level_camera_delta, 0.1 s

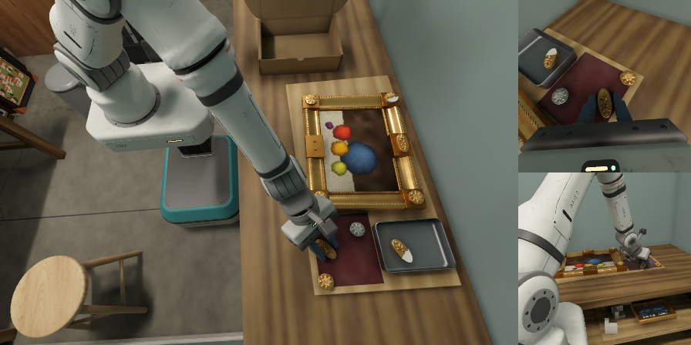R 120 586 53, 45 75 -49, -74 1 -67, 32. Base. Camera 617, -5 92 38, 100 6 0

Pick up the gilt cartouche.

R501504499500500500468 B500500500
